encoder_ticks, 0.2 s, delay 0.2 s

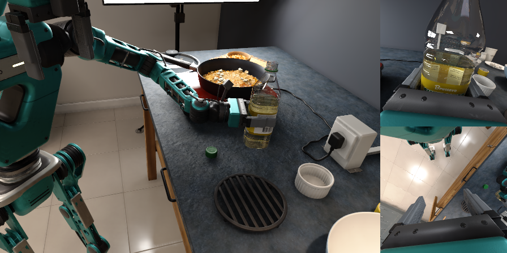R joints 130 12 -81 96 -48 101 -88, 283 19 1266, 0 0 -100, 0 100 0, 94. L joints 15 62 -33 101 -37 -53 -79, 560 474 1010, 89 46 0, 46 -89 1, 80. Torso joints 240. Camera 680 -266 1446, -38 73 -57, 87 49 4
3532,2181,1132,3139,1502,3194,1045,94,2221,2748,1673,3199,1629,1443,1151,80,240

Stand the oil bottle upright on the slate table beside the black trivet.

3532,2183,1133,3143,1503,3193,1047,94,2220,2768,1688,3231,1662,1426,1144,75,241
